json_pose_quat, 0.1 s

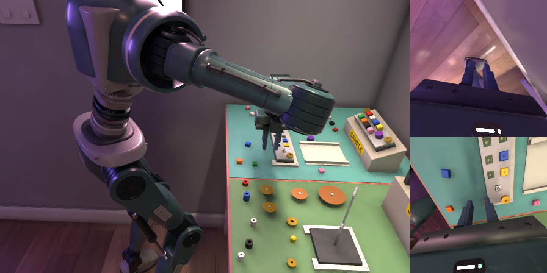R 368 -267 857, 1 0 -100, 82 -57 1, 26. L -7 319 404, -2 -1 -100, 100 1 -3, 21. Base. Camera -250 -831 1454, 45 68 -57, 84 -54 1
{"right": {"position": [0.368, -0.267, 0.857], "rotation": [0.002, 0.885, 0.465, 0.002], "gripper": 0.026}, "left": {"position": [-0.007, 0.319, 0.404], "rotation": [0.004, -0.704, -0.710, 0.014], "gripper": 0.021}, "base": [0.000, 0.000, 0.000]}

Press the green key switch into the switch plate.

{"right": {"position": [0.326, -0.268, 0.852], "rotation": [-0.002, 0.883, 0.469, 0.000]}, "left": {"position": [-0.007, 0.320, 0.404]}}
